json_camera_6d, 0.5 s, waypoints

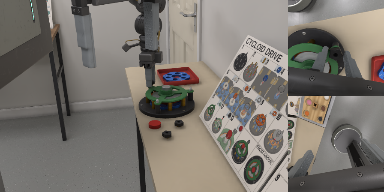R -33 -70 519, 5 92 38, -74 29 -61, 110. L 25 -54 1272, 5 92 39, 27 -39 88, 36. Base. Camera 511, -5 -92 -38
{"right": {"position": [-0.033, -0.070, 0.519], "rotation": [0.675, 0.252, -0.693, -0.736, 0.290, -0.611], "gripper": 0.110}, "left": {"position": [0.025, -0.054, 1.272], "rotation": [-0.961, -0.062, 0.269, 0.272, -0.387, 0.881], "gripper": 0.036}, "base": [0.000, 0.000, 0.000]}

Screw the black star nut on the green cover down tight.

{"right": {"position": [-0.033, -0.070, 0.518], "rotation": [0.675, 0.253, -0.693, -0.736, 0.290, -0.611], "gripper": 0.110}, "left": {"position": [0.026, -0.053, 1.271], "rotation": [-0.960, -0.063, 0.271, 0.274, -0.386, 0.881], "gripper": 0.000}, "base": [0.000, 0.000, 0.000]}
